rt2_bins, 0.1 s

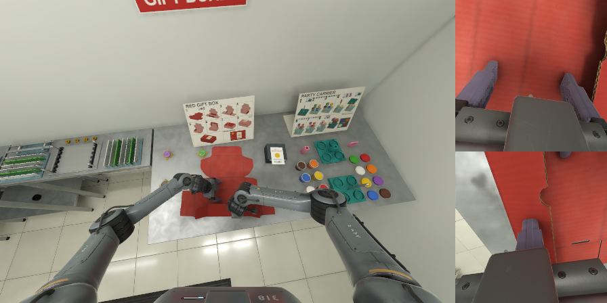R 272 -44 899, 0 0 -100, 100 0 0, 0. L 377 51 880, 1 -47 -88, -100 -1 0, 94. Base. Head 0 66. Camera 220 0 1807, 41 0 -91, 0 -100 0

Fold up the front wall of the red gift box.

0 128 128 127 128 128 128 254 128 128 128 128 128 128 0 128 128 128 128 128
